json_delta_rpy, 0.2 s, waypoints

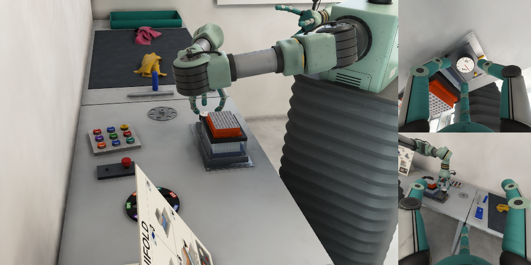R 396 -210 290, 38 92 -7, 87 -38 -30, 142, tips 0 -82 147, 71 41 147, -71 41 147. L 428 243 96, 0 0 -100, 75 -66 0, 59, tips 0 36 147, 33 -19 147, -33 -19 146. Base. Camera -301 1186 683, 54 -68 -50, -77 -64 2

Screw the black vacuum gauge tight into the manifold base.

{"right": {"position": {"x": 0.3, "y": 0.1, "z": -0.3}, "rotation": {"roll": -0.1, "pitch": 0.0, "yaw": 0.0}}, "left": {"position": {"x": 0.5, "y": 0.3, "z": -3.7}, "rotation": {"roll": 0.8, "pitch": 1.1, "yaw": 22.2}, "grip": 0.38, "thumb": {"thumb_x": 0.0, "thumb_y": -0.7, "thumb_z": 0.1}, "index": {"index_x": -2.9, "index_y": 1.1, "index_z": -0.2}, "middle": {"middle_x": 2.5, "middle_y": 1.8, "middle_z": -0.3}}, "base": {"forward": 0.1, "left": 0.0, "turn_left": 0.0}}
